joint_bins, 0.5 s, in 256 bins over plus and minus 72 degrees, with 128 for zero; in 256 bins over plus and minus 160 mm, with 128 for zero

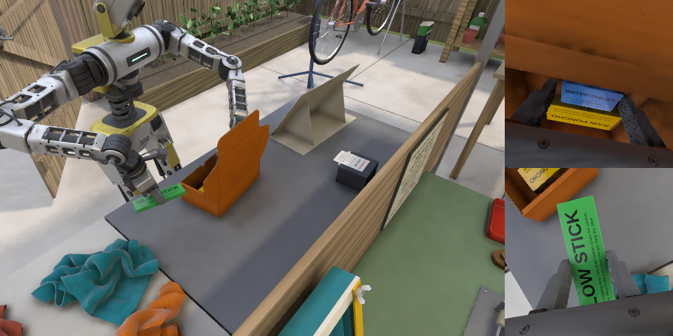R joints 100 81 -109 107 101 -64 -36, 415 -346 963, 17 29 -94, 85 -52 0, 42. L joints 71 10 -98 66 98 -52 132, 476 -64 826, -5 -46 -88, 99 -11 0, 76. Torso joints 449. Base. Camera 972 -863 1659, -34 69 -64, 90 44 0

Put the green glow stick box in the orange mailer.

128 127 128 128 128 128 128 91 146 139 134 150 133 116 127 177 128 128 128 128
